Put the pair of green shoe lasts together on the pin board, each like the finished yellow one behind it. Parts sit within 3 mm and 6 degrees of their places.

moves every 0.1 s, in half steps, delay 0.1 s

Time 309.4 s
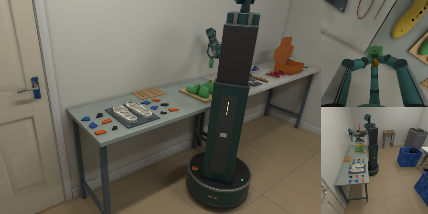C524 R629631843500600500425500434015t500485652i515509652m487507652e628609777

hold
hold
R499498498
hold
R500492500e500494500
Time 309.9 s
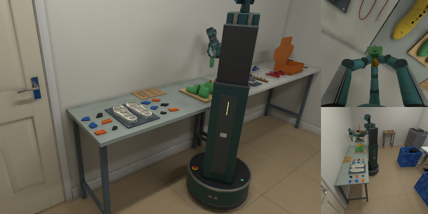C524 R629631843501600500425501434015t500485652i515509652m487507652e628609777

R500480500e500480500
R500466500e502466499
R500454500e500456500
R500446500e501452502
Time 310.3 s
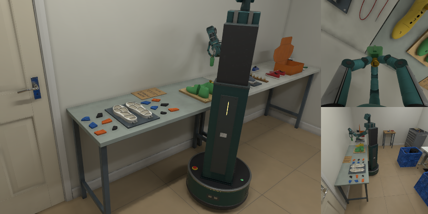C524 R629626843501600500425501434015t500485652i515509652m487507652e628602777

R500446500e501452502
R500452500e500456500
R501458498e502460499
R501458498e502460499
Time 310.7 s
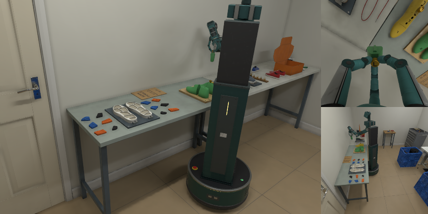C524 R629616843501600500425501434015t500485652i515509652m487507652e628593777

R500458500e502458499
R500458500e500458500
R500460500e500460500
R500462500e502462499
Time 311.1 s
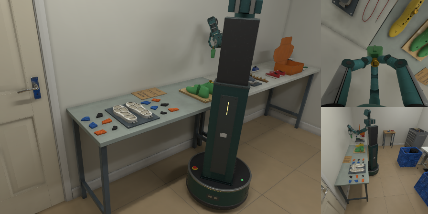C524 R629607843501600500425501434015t500485652i515509652m487507652e628584777

R500462500e502462499
R499460498e502462499
R499460498e502462499
R500468500e501464498
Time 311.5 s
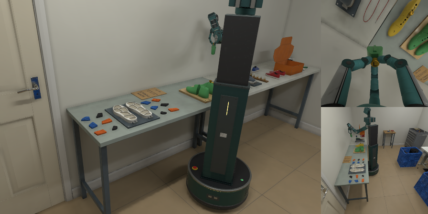C524 R629599843501600500425501434015t500485652i515509652m487507652e628576777

R500480500e503472495
hold
R500498500
hold
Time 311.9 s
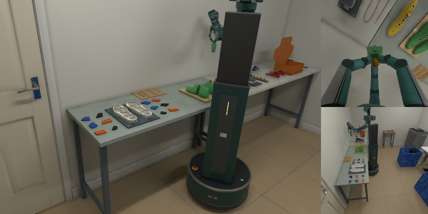C524 R629595843501600500425501434015t500485652i515509652m487507652e628573777

hold
hold
R488512495504504505500
R474532489508510512500
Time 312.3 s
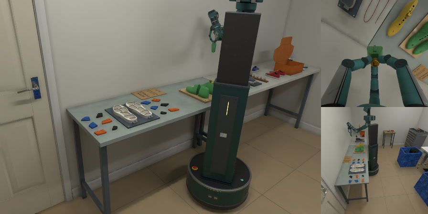C524 R629595843500600501425501434015t500485652i515509652m487507652e628573776

R457556482510516520500
R442572476514524527500
R429584465517532535500
R422590455519538540500
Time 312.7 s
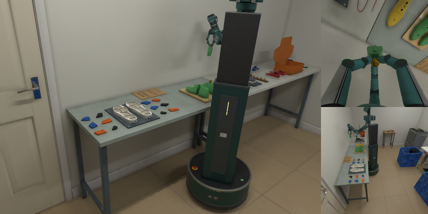C524 R618608840485598510417493445015t500485652i515509652m487507652e627586767

R421582447518542545500
R427572445516546547500
R437558444515548548500
R447546443512548547500i473484480m527483480
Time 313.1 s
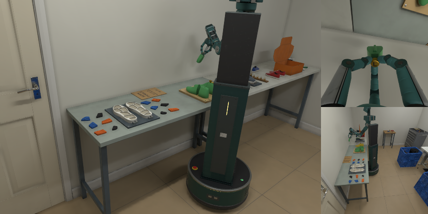C524 R602625829461587531409470471015t500485652i515509652m487507652e628602749

R457534442508550546500
R466526441505552544500
R474518443503552545500i473484480m527483480
R483512443501552546500m527483480
